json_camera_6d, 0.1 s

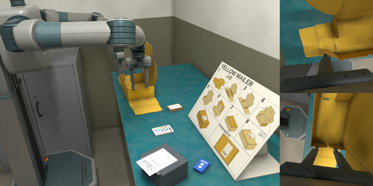R 0 -35 1284, 4 90 44, 97 -14 19, 64. L -124 -116 1533, 4 90 43, 24 41 -88, 0. Base. Camera 612, -5 -90 -44
{"right": {"position": [0.000, -0.035, 1.284], "rotation": [-0.236, -0.417, 0.878, 0.971, -0.140, 0.194], "gripper": 0.064}, "left": {"position": [-0.124, -0.116, 1.533], "rotation": [0.971, -0.137, 0.196, 0.236, 0.414, -0.879], "gripper": 0.000}, "base": [0.000, 0.000, 0.000]}

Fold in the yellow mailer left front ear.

{"right": {"position": [0.001, -0.026, 1.288], "rotation": [-0.234, -0.416, 0.879, 0.971, -0.143, 0.191], "gripper": 0.064}, "left": {"position": [-0.091, -0.111, 1.521], "rotation": [0.970, -0.142, 0.195, 0.237, 0.414, -0.879], "gripper": 0.000}, "base": [0.000, 0.000, 0.000]}
